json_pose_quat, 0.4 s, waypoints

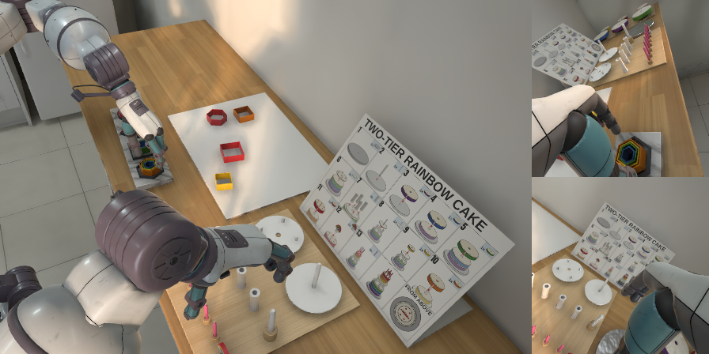R 518 -584 1126, 0 0 -100, 100 0 0, 119, tips 21 -14 152, 30 130 154, 6 130 155. L 578 -25 929, 1 -2 -100, -39 92 -3, 37, tips 21 -18 154, 21 -97 155, 9 -54 90. Base. Camera 339 -887 1711, 42 58 -70, 84 -54 6
{"right": {"position": [0.518, -0.584, 1.126], "rotation": [0.000, 0.707, 0.707, 0.000], "gripper": 0.119, "thumb": [0.021, -0.014, 0.152], "index": [0.030, 0.130, 0.154], "middle": [0.006, 0.130, 0.155]}, "left": {"position": [0.578, -0.025, 0.929], "rotation": [0.002, -0.201, 0.980, -0.013], "gripper": 0.037, "thumb": [0.021, -0.018, 0.154], "index": [0.021, -0.097, 0.155], "middle": [0.009, -0.054, 0.090]}, "base": [0.000, 0.000, 0.000]}

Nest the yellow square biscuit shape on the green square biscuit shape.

{"left": {"position": [0.625, -0.068, 0.957], "rotation": [0.003, -0.333, 0.943, -0.014], "thumb": [0.021, -0.019, 0.154], "index": [0.021, -0.098, 0.155], "middle": [0.009, -0.054, 0.092]}}
